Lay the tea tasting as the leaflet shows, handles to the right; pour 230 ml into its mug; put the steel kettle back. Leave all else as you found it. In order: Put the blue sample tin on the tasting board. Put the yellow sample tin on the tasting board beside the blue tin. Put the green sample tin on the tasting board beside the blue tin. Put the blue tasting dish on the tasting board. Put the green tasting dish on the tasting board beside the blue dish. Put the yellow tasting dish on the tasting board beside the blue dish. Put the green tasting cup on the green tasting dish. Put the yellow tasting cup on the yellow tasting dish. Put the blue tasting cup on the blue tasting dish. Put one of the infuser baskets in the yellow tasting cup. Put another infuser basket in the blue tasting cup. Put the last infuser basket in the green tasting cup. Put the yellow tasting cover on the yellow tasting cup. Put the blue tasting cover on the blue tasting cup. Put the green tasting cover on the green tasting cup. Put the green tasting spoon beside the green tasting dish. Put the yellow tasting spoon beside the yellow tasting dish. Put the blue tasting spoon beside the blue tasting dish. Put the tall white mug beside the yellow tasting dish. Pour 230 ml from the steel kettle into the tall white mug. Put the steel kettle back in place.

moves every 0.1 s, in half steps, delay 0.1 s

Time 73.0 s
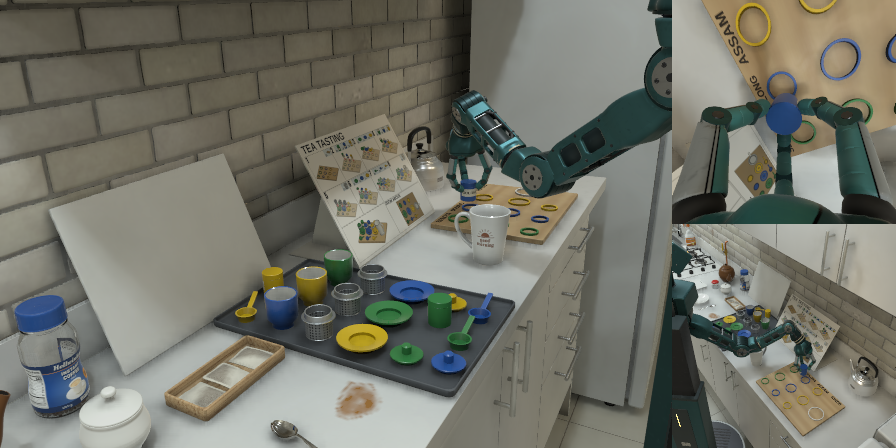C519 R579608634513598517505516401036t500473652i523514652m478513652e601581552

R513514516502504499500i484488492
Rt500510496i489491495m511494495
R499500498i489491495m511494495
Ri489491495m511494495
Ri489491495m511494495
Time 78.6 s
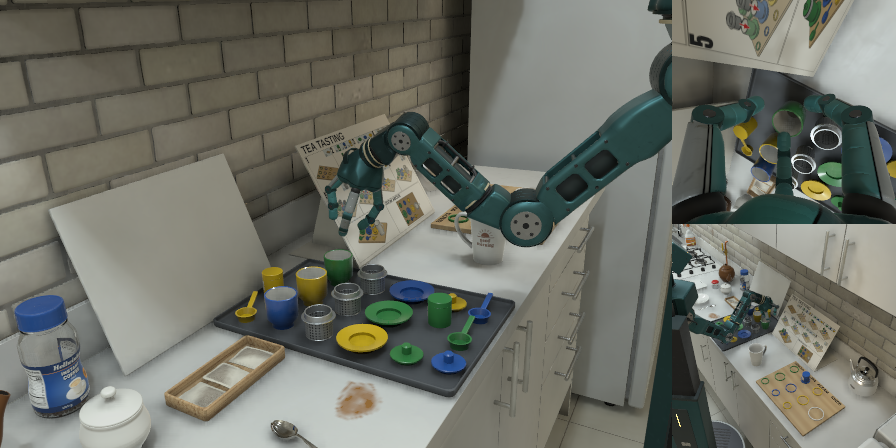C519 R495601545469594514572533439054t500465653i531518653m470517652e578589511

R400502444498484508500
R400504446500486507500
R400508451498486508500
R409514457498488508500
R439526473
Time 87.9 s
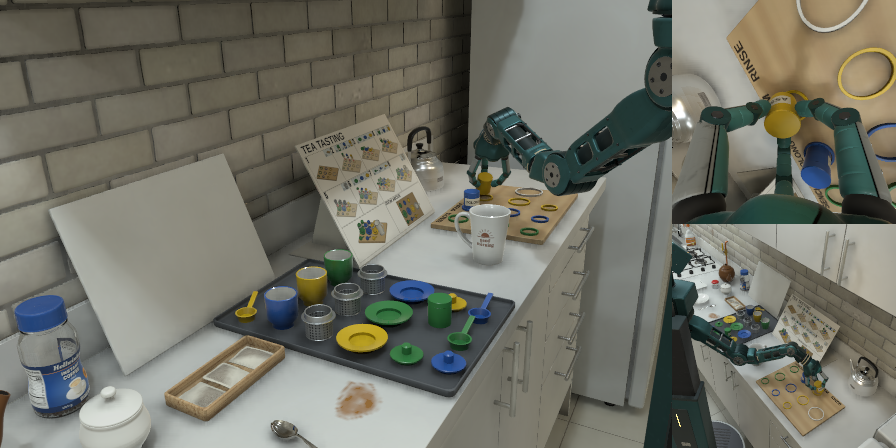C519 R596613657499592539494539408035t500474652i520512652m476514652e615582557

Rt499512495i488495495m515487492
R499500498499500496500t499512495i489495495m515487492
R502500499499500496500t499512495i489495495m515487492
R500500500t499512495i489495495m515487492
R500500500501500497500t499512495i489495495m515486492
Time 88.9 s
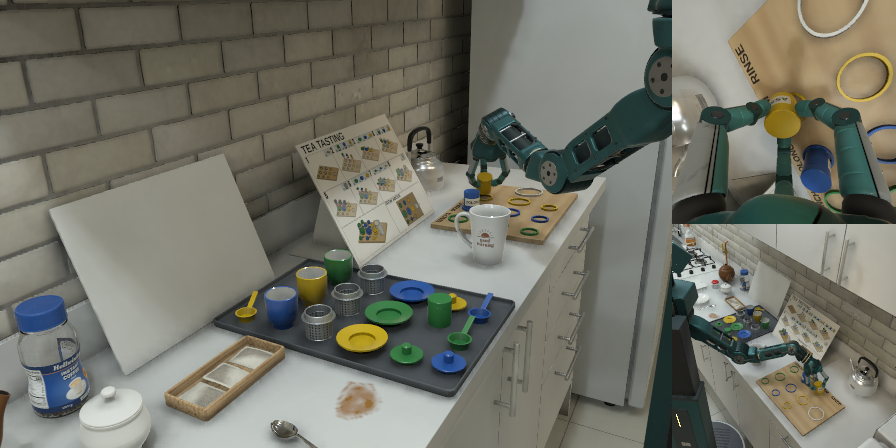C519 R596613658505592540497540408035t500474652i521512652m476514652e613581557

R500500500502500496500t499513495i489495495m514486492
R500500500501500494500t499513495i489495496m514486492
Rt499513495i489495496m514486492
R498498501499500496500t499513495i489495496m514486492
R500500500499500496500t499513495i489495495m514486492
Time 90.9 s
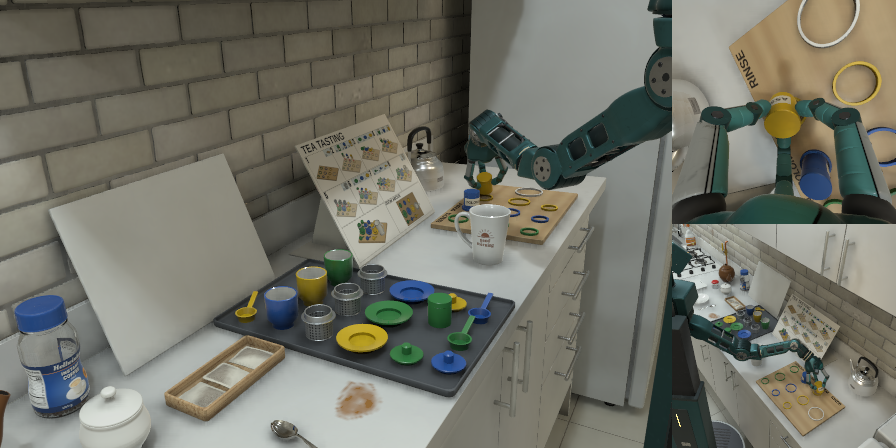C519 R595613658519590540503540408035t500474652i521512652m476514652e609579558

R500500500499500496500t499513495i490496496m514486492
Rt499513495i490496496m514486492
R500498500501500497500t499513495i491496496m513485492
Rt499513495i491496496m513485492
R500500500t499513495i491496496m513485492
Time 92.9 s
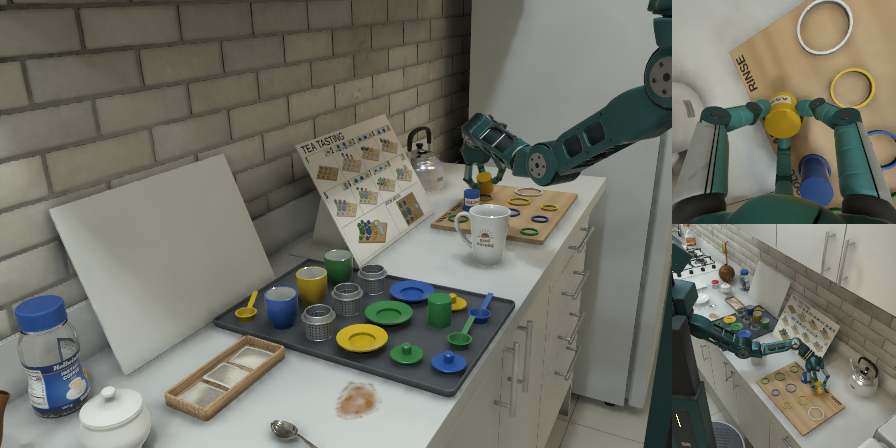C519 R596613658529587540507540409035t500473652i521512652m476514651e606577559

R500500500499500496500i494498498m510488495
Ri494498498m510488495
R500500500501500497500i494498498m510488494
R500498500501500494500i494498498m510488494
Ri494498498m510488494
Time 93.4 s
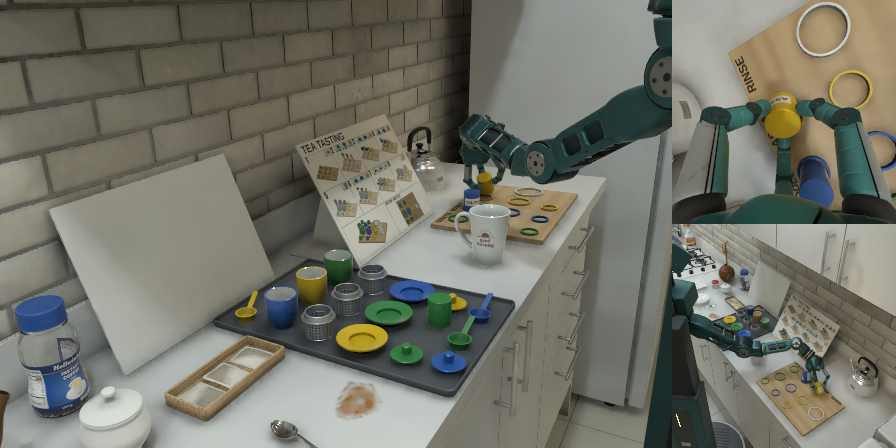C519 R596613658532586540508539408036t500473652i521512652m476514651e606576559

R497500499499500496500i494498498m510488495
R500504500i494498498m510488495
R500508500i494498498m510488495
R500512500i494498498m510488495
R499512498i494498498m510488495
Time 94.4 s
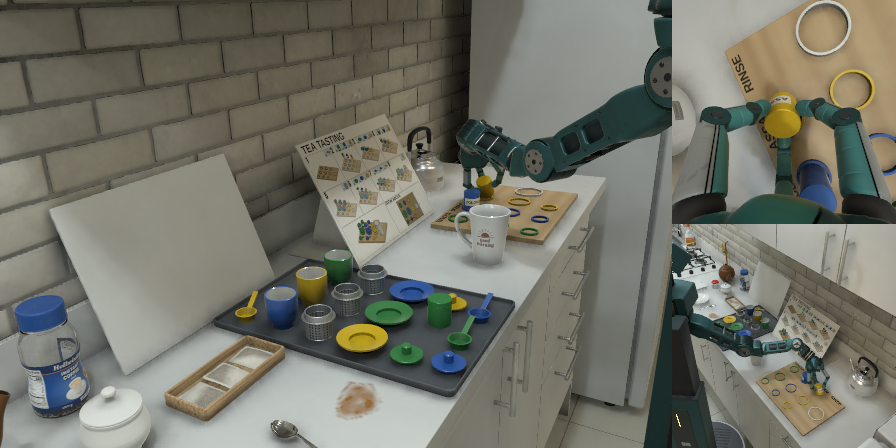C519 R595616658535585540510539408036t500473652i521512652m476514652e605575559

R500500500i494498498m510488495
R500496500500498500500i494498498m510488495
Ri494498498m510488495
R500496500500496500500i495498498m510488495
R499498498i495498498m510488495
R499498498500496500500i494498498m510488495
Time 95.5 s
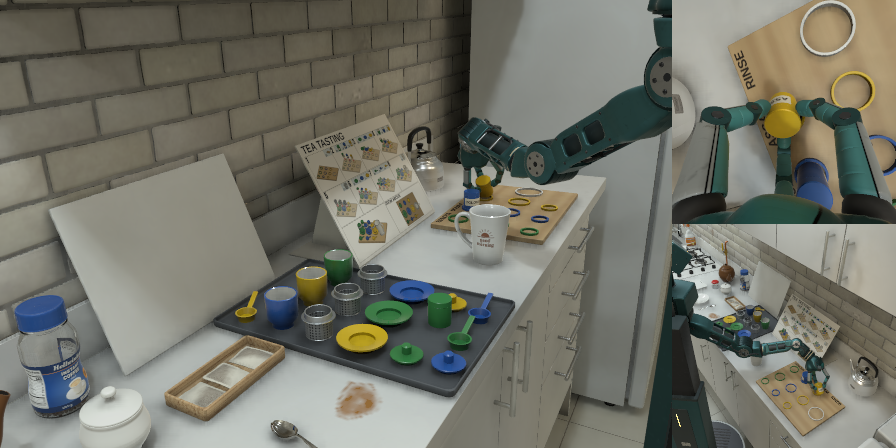C519 R595615658533586540514537408036t500473652i521512652m476514652e606576559

R499498498500496500500i494498498m510488495
R499500498498496501500i494498498m510488495
R499500498497496499500i494498498m510488495
R499502498i494498498m510488495
R499506498500498500500i494498498m510488495
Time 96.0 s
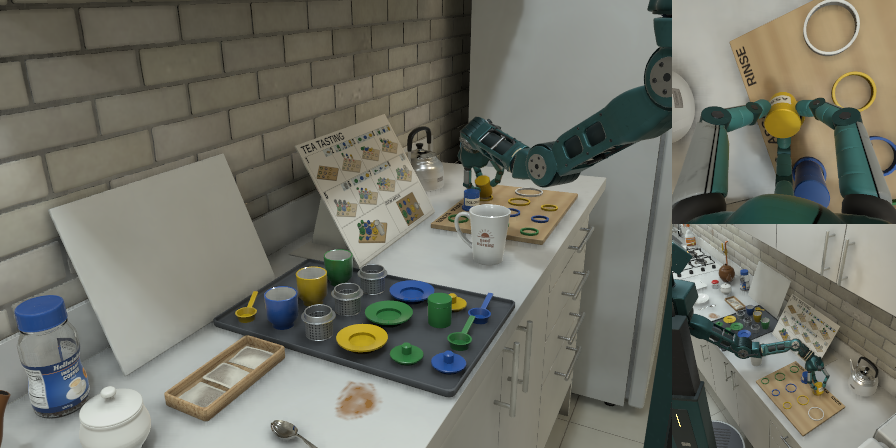C519 R594615658531586540517537409036t500473652i521512652m476514652e606577558

R499510498i494498498m510488495
R500510500i494498498m510489495
R500516500t499511496i492497497m511488494
R498500501t499512495i491495496m513487493 B500500500
Rt499513495i490495496m513486493
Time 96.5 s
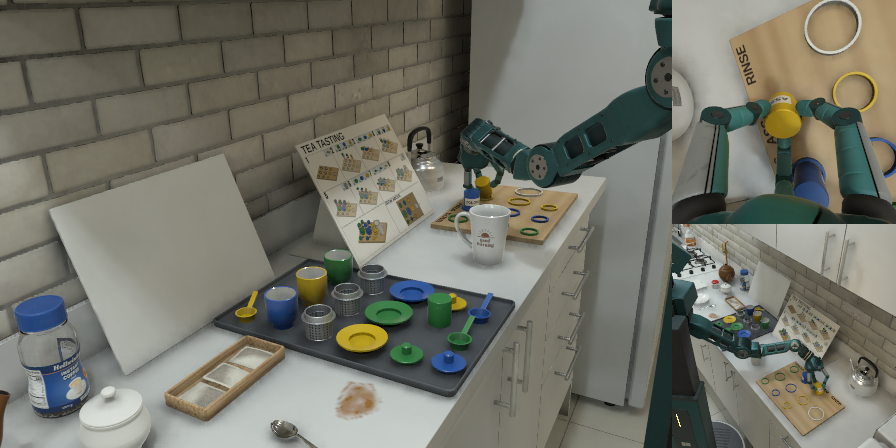C519 R594616658531586541519537409035t500474652i521512652m477513651e606578558

Rt499513495i489495496m512487494
Rt499513495i490495496m512487494
Rt499513495i490495496m512487494
Rt499513495i490495496m513486493
Rt499513495i490495496m513486493
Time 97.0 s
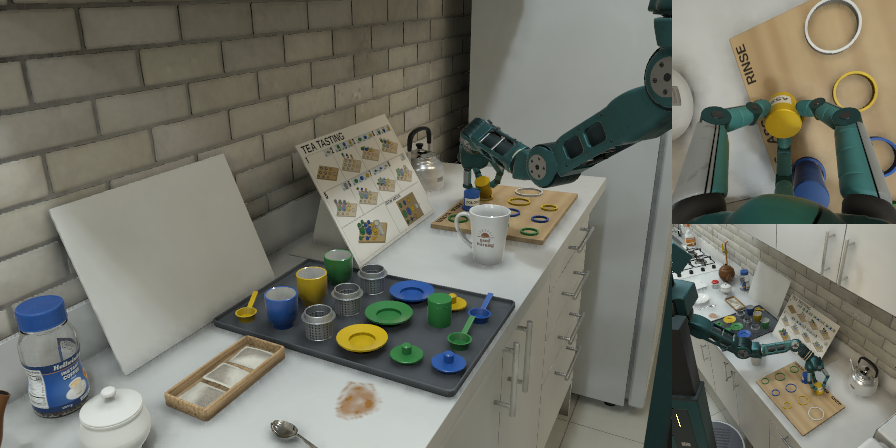C519 R594616658531586541518536409035t500474652i521512652m477513651e606578558

R500498500t499513495i489495496m513486493
R499496498500498500500m513486493
R499496498500496500500i489494496m513486493
R502496499500496500500m513486493
R503498501500496500500m513486493
R502500499500496500500t499514494m513486493
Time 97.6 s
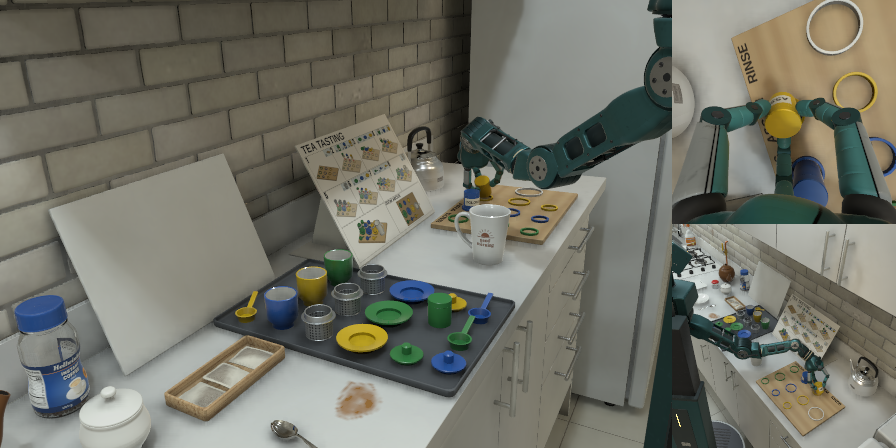C519 R594615658530586541520536409035t500474652i521512652m477513651e607578558

R500500500499496498500t499514494m513486493
R500500500499496498500t499514494m513486493
R500500500500496500500t499513495m513486493
R502500499502496499500t499513495m513486493
R502500499502496499500t499513495m513486493
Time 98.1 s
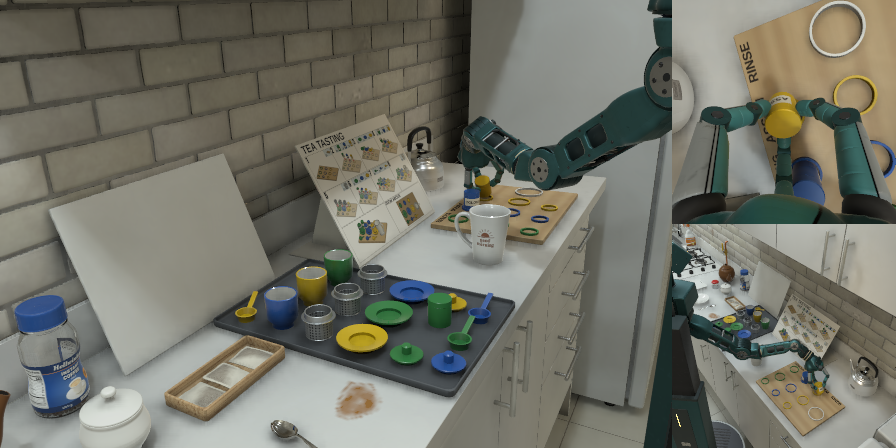C519 R594615658529586542524536410035t500474652i521512652m477513651e607579557

R499498498500496500500t499513495m513486493
R499498498500496500500t499513495m513486493
R500500500500496500500t499513495m513485493
R502504499t499513495m513485493
R500504500500498500500m513485493
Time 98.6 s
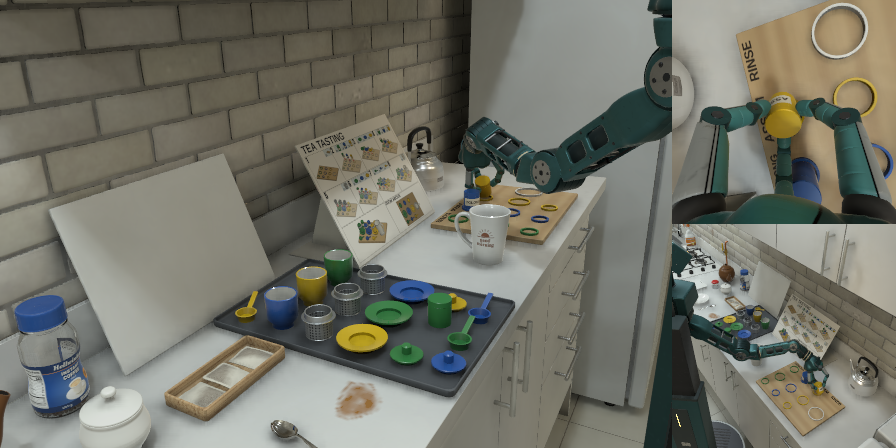C519 R594616658528586543527536411035t500474652i521512652m477513651e608581556

R500508500m513486493
R500510500m513485493
R500500500m512486493
Rm512486493
Rt499513495m512486494
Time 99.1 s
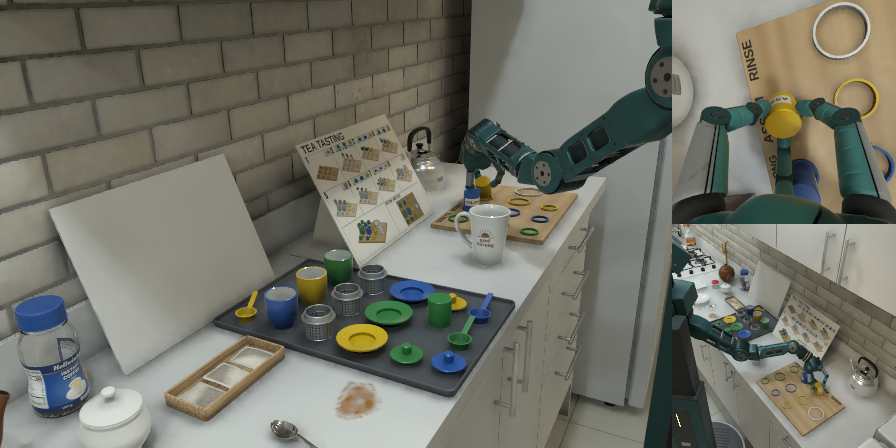C519 R594616657527586544528536411035t500474652i521512652m477513651e608581556

R500500500m512486493
Rm512486494
Rm512485493
R500498500m512485493
R500492500501504502500t499513495m513485493
R500486500502508503500m513485493
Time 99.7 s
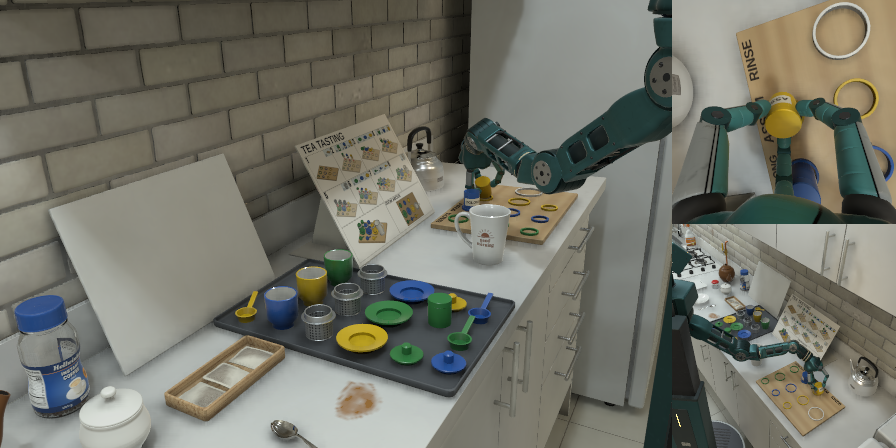C519 R594616658528586543528536411035t500474652i521512652m477513651e608581556

R500482500502510506500m512485493
R500484500498510508500m512485493
R502490499495510511500m512485493
R503496501492506510500t499513494i490494495m512485493
R503500501489506509500t499513494m512485493
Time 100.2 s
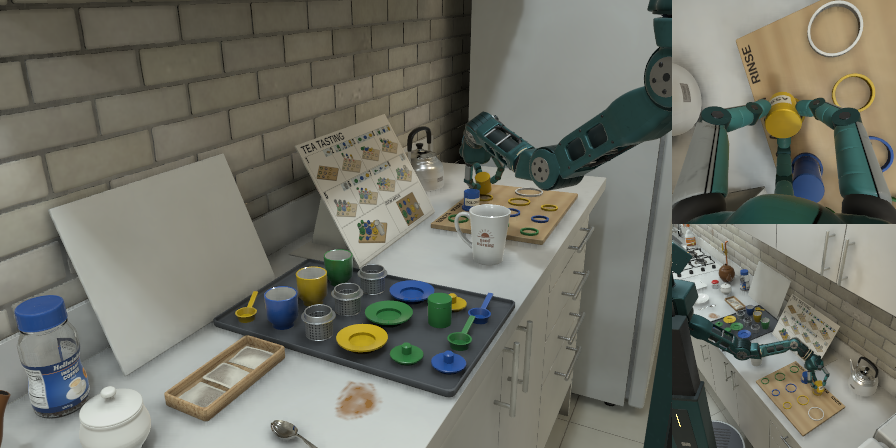C519 R594613658526588541519537409035t500474652i521512652m477513651e608579558

R503498501488504510500m512485493
R503498501489506512500t499513495i490494496m512485493
R503500501491506511500t499513495m512485493
R502498499489504509500t499513495m512485493
R502498499488504510500t499513495m512485493
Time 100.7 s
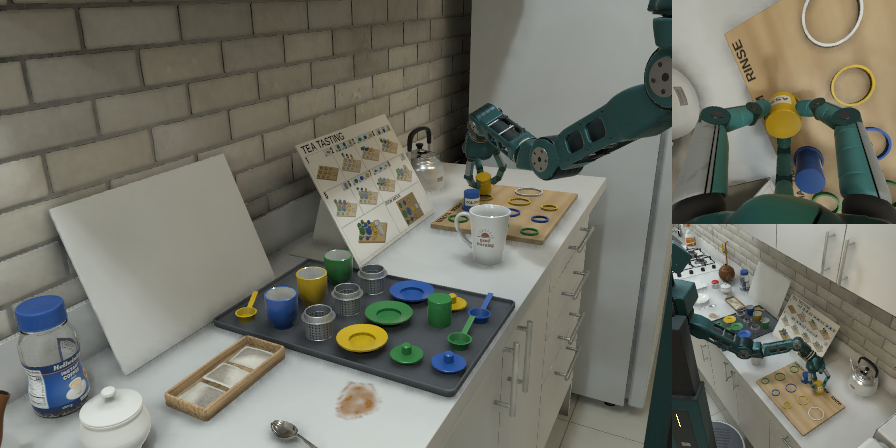C519 R594613658519593531511530405035t500474651i521512652m477513651e609574562

R503498501488506510500t499513495m512485493
R503500501489506509500t499514495m512485493
R503500501489504509500t499514495m512485493
R503500501488504510500t499513495m512485493
R503498501488506510500t499513495m512485493
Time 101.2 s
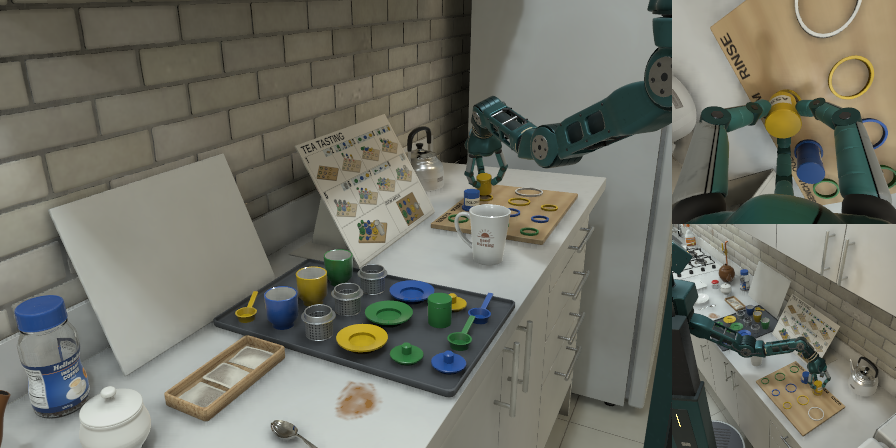C519 R595613657511597521505521402035t500474652i521512652m477513651e610569566

R503500501489506509500t499513495m512485493
R503500501489506509500t499513495m512485493
R503500501489506509500m512485493
R503498501489504509500m512485493
R503498501490504507500m512485493
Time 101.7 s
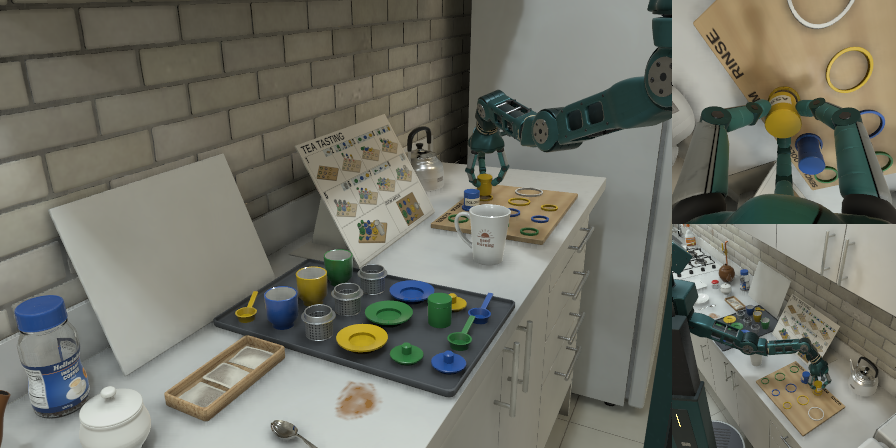C519 R595613657504599511498511401035t500474652i521512652m477513651e612561570

R502498499493502504500m512485493
R500498500497502502500m512485493
Rm512485493
Rm512485493
R499502498m512485493
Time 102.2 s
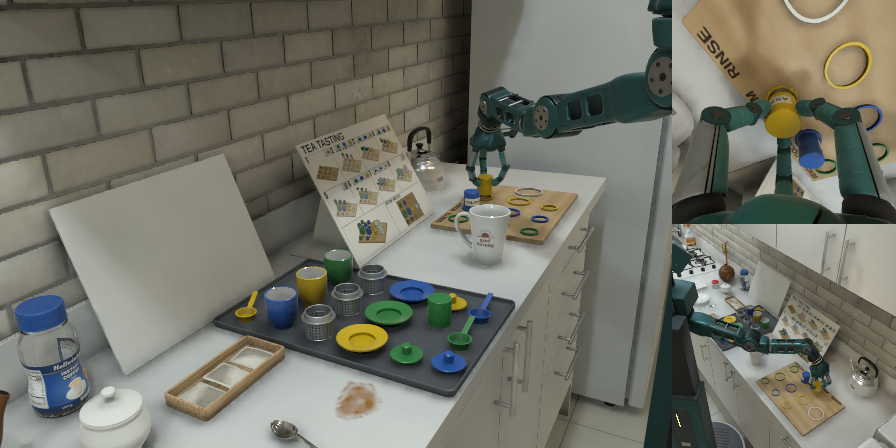C519 R595613657500600506496505400035t500474652i521512652m477513651e612555573

R499504498i490494496m512485493
R499506498t499514494m512485493
R500508500t499514494m512485493
R500510500t499513495m512485493
R500508500t499513495m512485493
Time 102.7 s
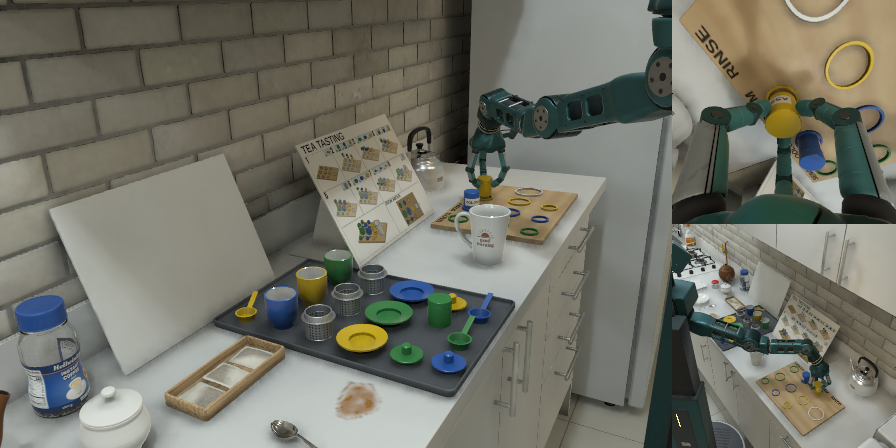C519 R595614657500600505496505400035t500474652i521512652m477513651e612555573

R500508500t499513495m512485493
R500508500t499513495m512485493
R500508500t499513495m512485493
Rt499513494m512485493
R500502500t499513494m512485493
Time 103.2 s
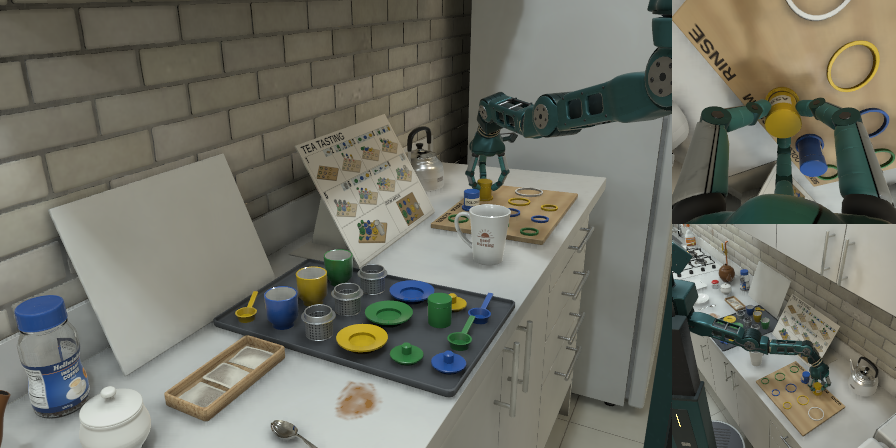C519 R595617657500600505496505400035t500474652i521512652m477513651e612555573

Rt499513494m512485493
Rt499513495m512485494
Rt499511496i492495497m511490495
Rt500504499i497498499m504495499
Rt500499500i501500500m499500500
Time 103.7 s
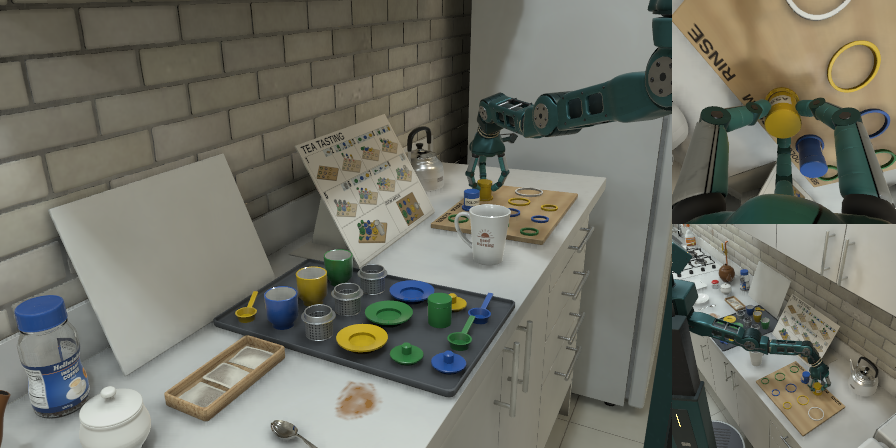C519 R595617657500600506496506400035t500473652i521512652m477513651e612554573

Ri501501500
Rt500499500i502501500m499501500
Rt500498500i502501500m498501500
Rt500495500i505503500m496503500
Rt500494500i506504500m495503500
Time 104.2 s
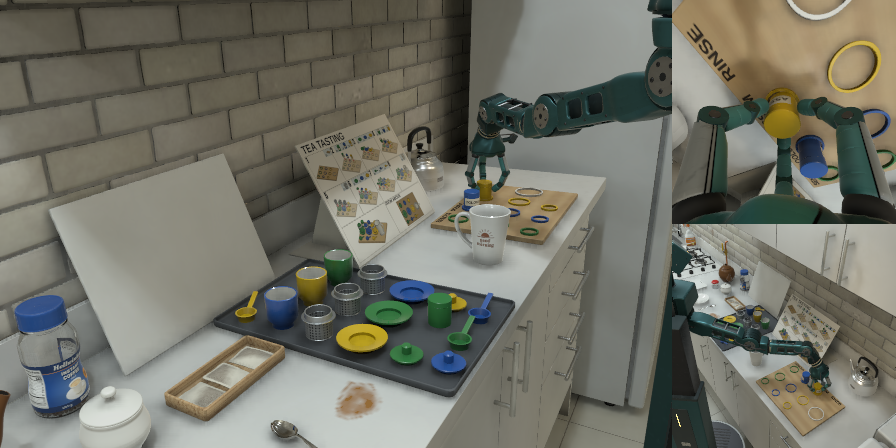C519 R595617657500600505496505400041t500470652i524514652m474515652e612555573

hold
Rt500498500
R500498500i502501500
R499480498
R498460497
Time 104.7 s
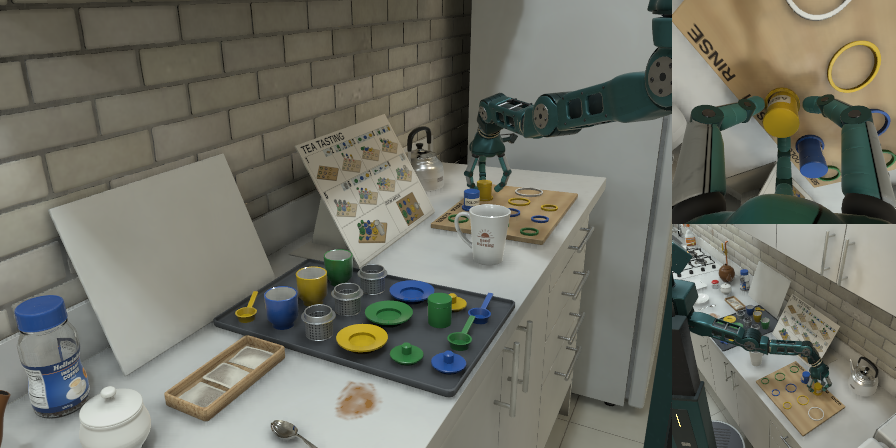C519 R595617657500600505496505400053t500465652i530517652m470517652e612555573

R491450479500498500500
R487450458500496500500
R481454438500496500500
R474460417497494499500
R466468398497492499500
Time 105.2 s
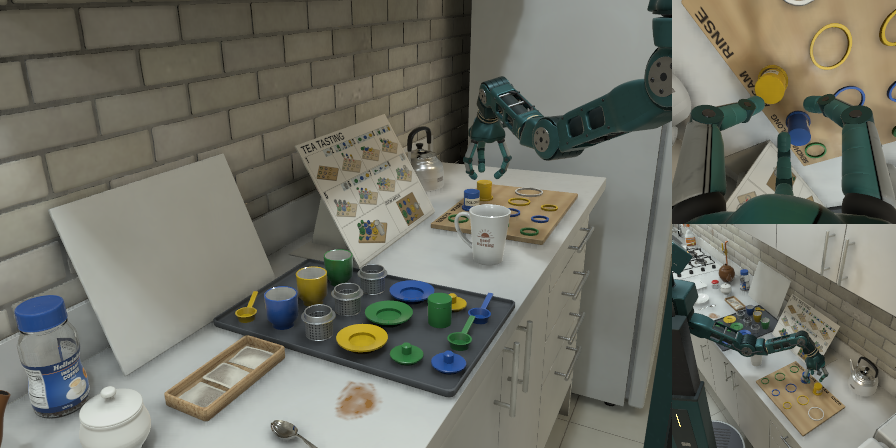C519 R592605648500600507498507400053t500465652i530517652m470517652e611566568

R465472389497490499500
R464474387497490499500
R463474390496488501500
R462476388494486499500
R462478388494486499500
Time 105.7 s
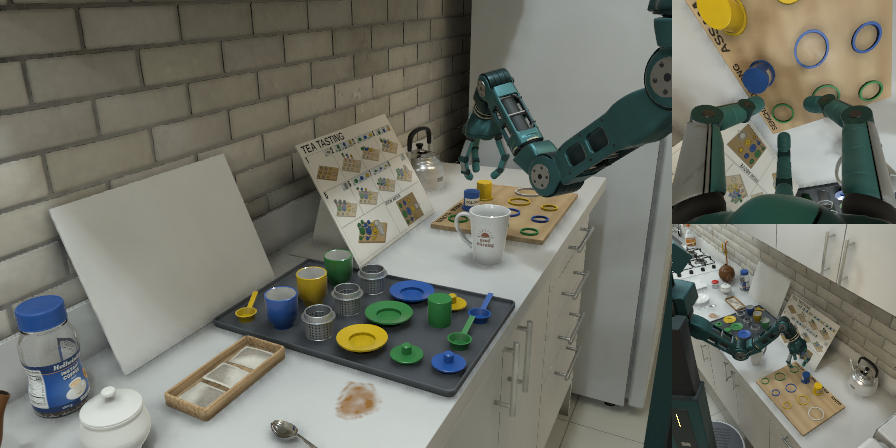C519 R582597620499600506507506400053t500465652i530517652m470518652e607582555

R462482388497486499500
R459484388497484499500
R456484390500480500500
R447482394508476504500
R438482399514474507500
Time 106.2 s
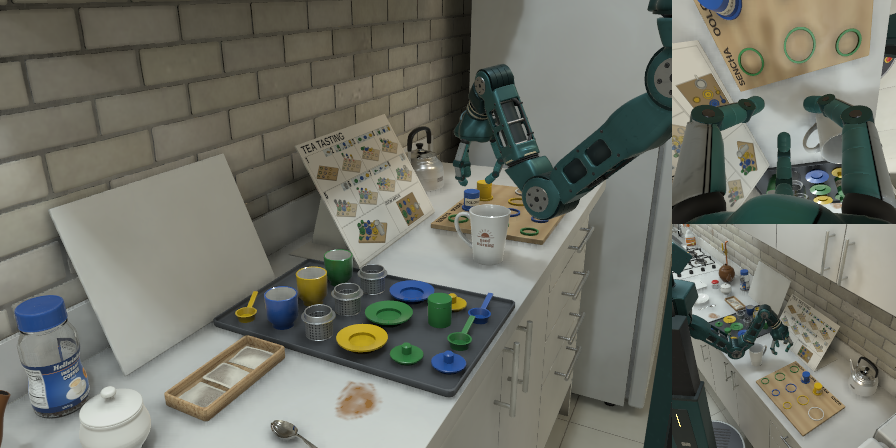C519 R572592592498600506522507403053t500465652i530517652m470518652e600589543

R435484399514472507500
R437490398510472508500
R442498397506474506500
R446502397503472505500
R451508393502472503500
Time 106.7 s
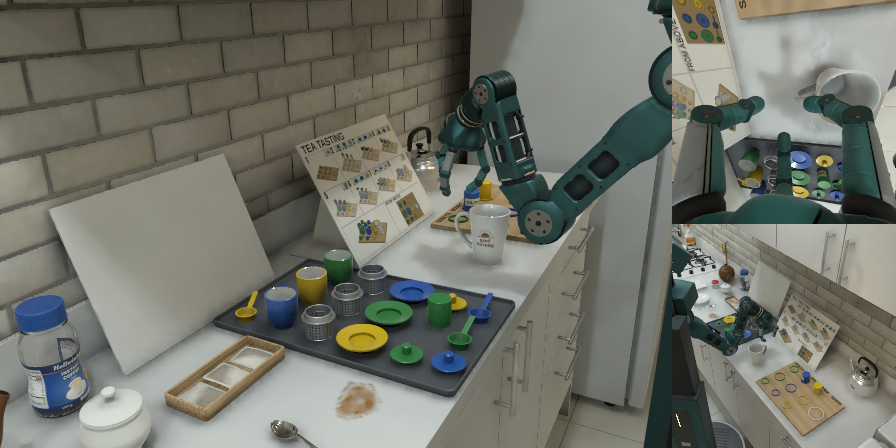C519 R555590567489598516544519412053t500465652i530517652m470518652e593595527

R455514393501470502500
R459518391499470498500
R464522392498468497500
R469526391495470496500
R473530391494470494500
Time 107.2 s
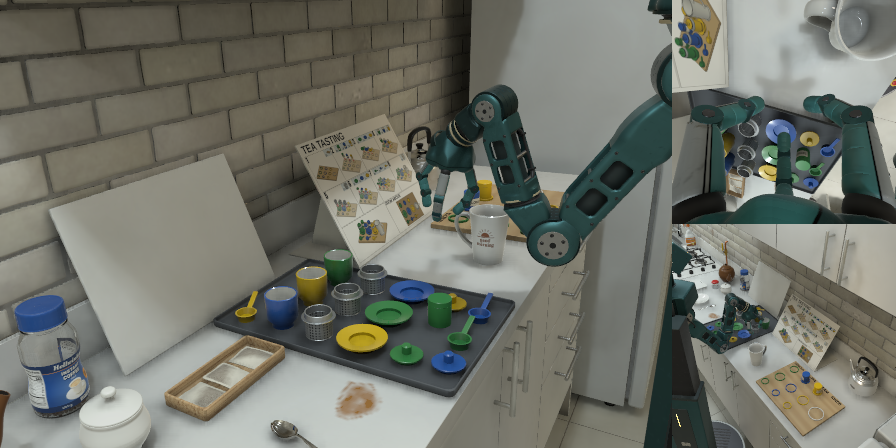C519 R544594539486598513566519427053t500465652i530517652m470518652e592600511

R476534391493472493500
R480538391493472490500
R486540392492474488500
R490542391491474487500
R493542395493476486500
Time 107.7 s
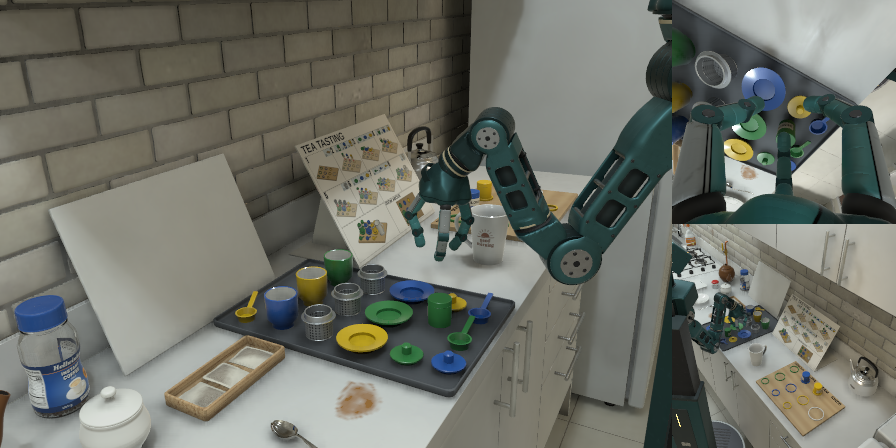C519 R539604511492600505583509445053t500465652i530517652m470518652e594603498

R495538402494478487500
R495530424496482491500
R495520448497486495500
R495508474
hold
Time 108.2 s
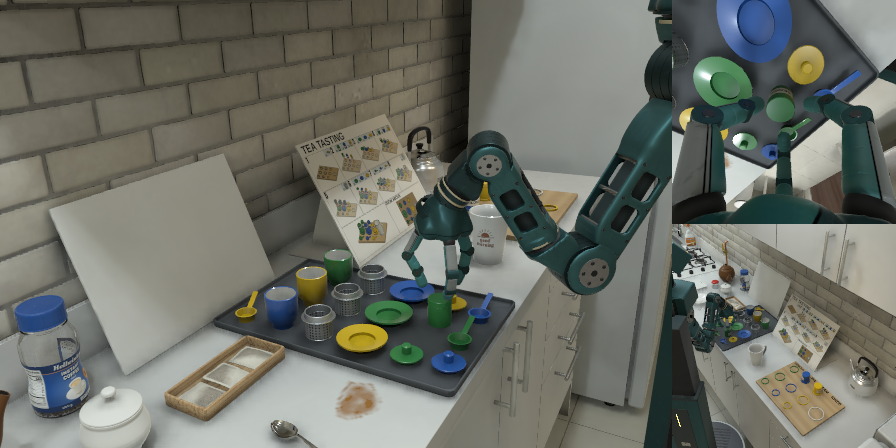C519 R537611491500600501591500459053t500465652i530517652m470518652e596603489

hold
hold
R500498500
R500488500e500488500
R500472500e500472500
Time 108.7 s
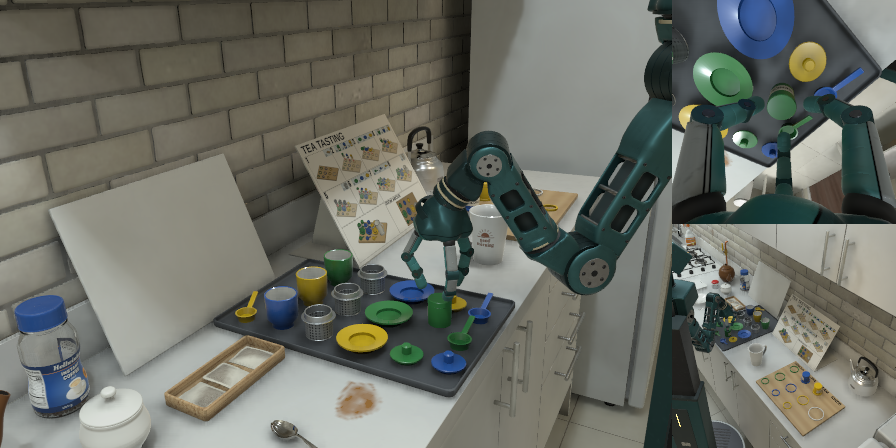C519 R537611490500600500591500459053t500465652i530517652m470518652e596603489

R500462500e503460501
R501466502e503464501
R500480500e503480501
R500494500
hold
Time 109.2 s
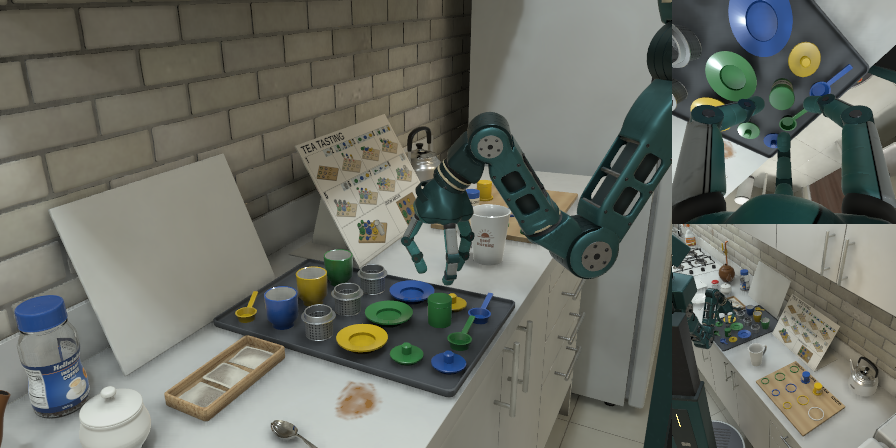C519 R537604491500600500591500459053t500465652i530517652m470518652e596596489

hold
hold
R500512500
R498526501
R498534501
R498532501
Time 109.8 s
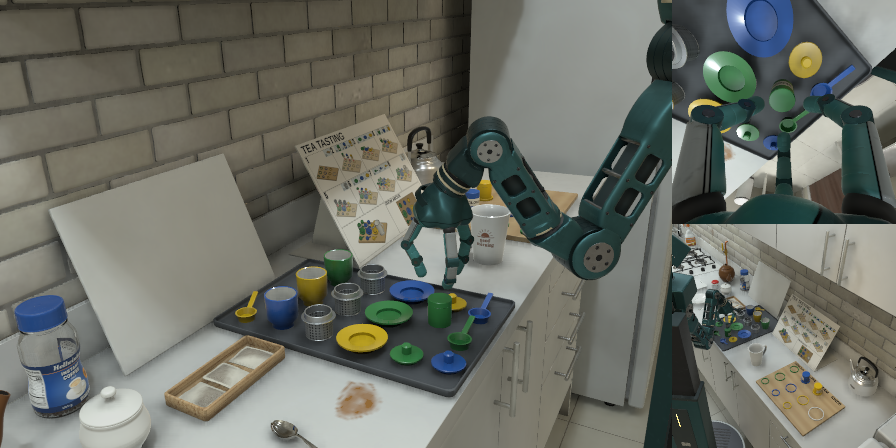C519 R537606491500600500591500459053t500465652i530517652m470518652e598597489

R501522502
R501508502
hold
hold
hold
R496512498
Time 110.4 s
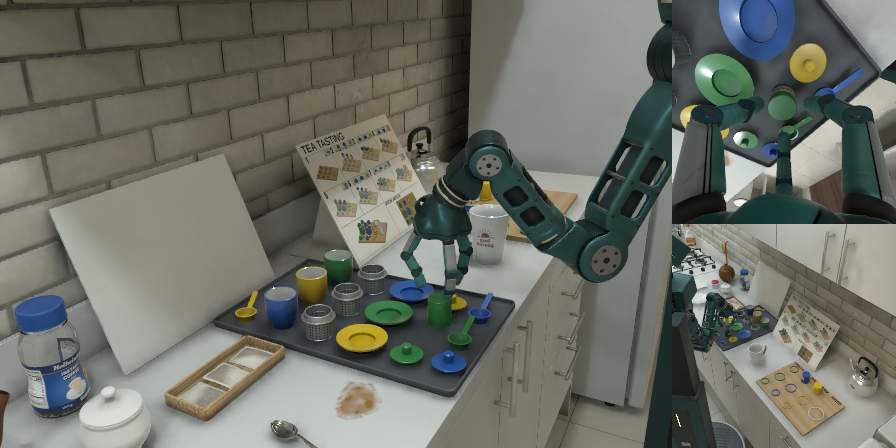C519 R537611491500600500591500459053t500465652i530517652m470518652e601598490

R495524496501500502500
R498530497
R501528497
R502526499
R500520500
